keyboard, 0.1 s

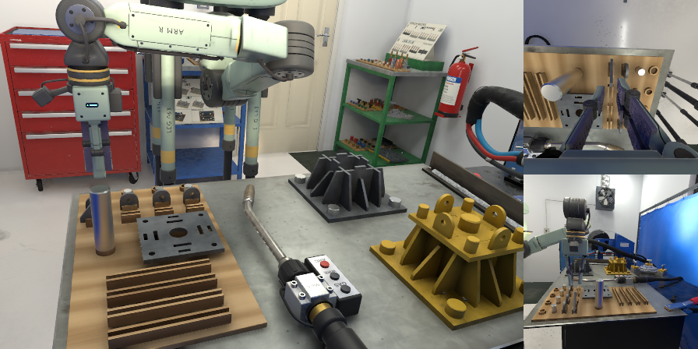R -271 291 647, 0 100 1, -38 0 92, 20. Base. Camera 432, 3 40 91, 100 -8 0

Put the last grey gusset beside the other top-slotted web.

> a5 f6 s1
